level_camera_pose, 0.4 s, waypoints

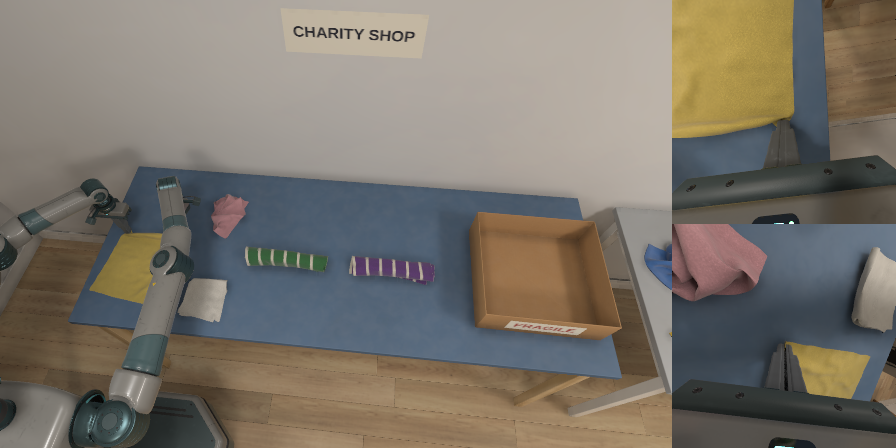R -612 1400 802, -3 95 -31, -10 -31 -95, 2. L -861 1412 866, 0 100 0, -99 0 11, 0. Base. Camera 2245, -1 85 53, 100 2 0
R347850451497595469490469405002 L285853466500600500401500511000 B500500500

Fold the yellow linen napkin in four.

R347850451497595469490469405000 L282853470500600500401500511000
